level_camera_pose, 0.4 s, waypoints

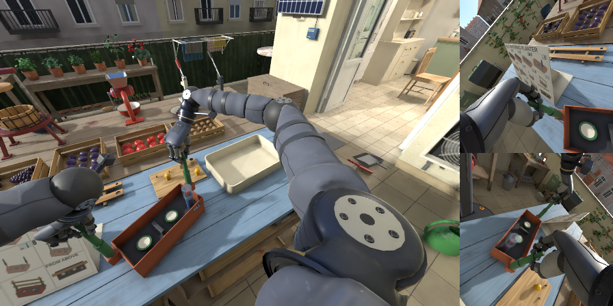R -175 439 486, 0 100 0, -56 -1 -83, 9, tips 15 37 124, 24 64 125, 7 57 125, -10 40 63, -21 39 57. L -365 436 207, 0 100 0, 100 0 -2, 10, tips 15 -34 124, 24 -57 125, 7 -60 125, -10 -40 62, -21 -39 56. Base. Head -46 40. Camera 681, 0 65 76, 100 0 0
R456610372500600500444499417009t500500500i500500500m500500500r500500500l500500500 L409609302500600500600500498010t500500500i500500500m500500500r500500500l500500500 B500500500 E500500

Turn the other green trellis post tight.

R457610371501600500410500456000t501511497i499494498m500494497r500500495l500501496 L409609302500600500588500452000t501490497i499505498m499506498r500500497l500500497
